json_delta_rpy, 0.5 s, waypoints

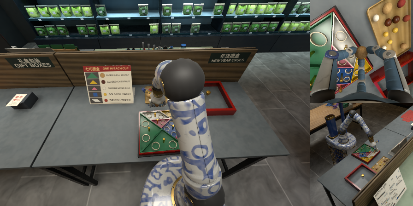R 558 106 116, 31 1 -95, 52 -84 16, 28, tips 0 -22 146, 19 11 146, -18 11 146. Base. Camera 18 147 750, 65 -3 -76, -5 -100 0

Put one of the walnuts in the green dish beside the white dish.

{"arm": {"position": {"x": -175.4, "y": 70.4, "z": -24.8}, "rotation": {"roll": -0.3, "pitch": 2.4, "yaw": 10.3}, "grip": 0.09, "thumb": {"thumb_x": 0.0, "thumb_y": 7.9, "thumb_z": -2.9}, "index": {"index_x": -11.2, "index_y": -6.4, "index_z": -5.1}, "middle": {"middle_x": 10.0, "middle_y": -7.0, "middle_z": -5.0}}, "base": {"forward": 0.0, "left": 0.1, "turn_left": 0.0}}
